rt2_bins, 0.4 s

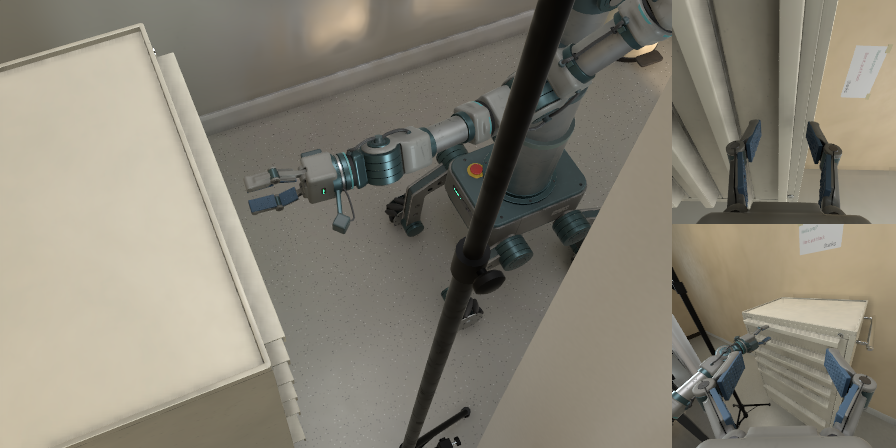R 473 -161 249, 82 57 -7, 57 -82 -6, 96. L 749 156 74, 99 -12 0, 0 -1 100, 58. Camera 867 767 1080, -19 -44 -88, -91 41 -1

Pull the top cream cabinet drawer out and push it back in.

0 128 128 128 128 128 128 0 145 126 129 128 128 127 143
